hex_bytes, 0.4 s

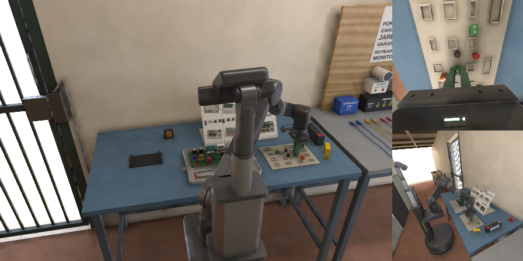R 480 918 1249, 0 100 0, -21 0 98, 12. Base. Camera 1771, -2 53 85, 100 3 0

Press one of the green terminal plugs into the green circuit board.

8F681666B800800800FFF800800800
